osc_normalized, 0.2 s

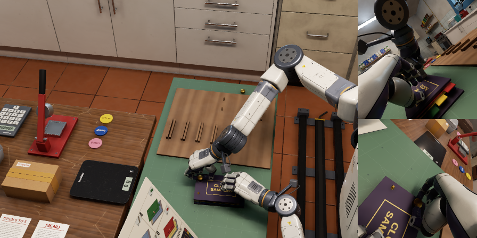R 553 -206 24, -1 0 -100, 99 11 -1, 6, tips 16 32 106, 19 61 107, 6 45 63, -10 42 56, -22 42 51. L 443 -180 50, 63 -30 -71, -64 31 -70, 15, tips 15 -33 124, 21 -62 126, 4 -62 125, -12 -63 122, -28 -65 109. Base. Camera 378 761 1304, 17 -69 -71, -98 -20 -4

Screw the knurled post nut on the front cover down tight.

[-0.007, -0.003, -0.001, -0.012, -0.007, -0.634, 1.00, 0.007, 0.001, 0.006, 0.000, 0.000, 0.000, 0.000, 0.000, 0.000, 0.000, 0.000, 0.000, 0.000, 0.000, 0.000, 0.000, 0.000, 0.000, 0.000, 0.000, 0.000, 0.18, 0.000, 0.000, 0.000, 0.000, 0.000, 0.000, 0.000, 0.000, 0.000, 0.000, 0.000, 0.000, 0.000, 0.000, 0.000, 0.000, 0.000, 0.000]
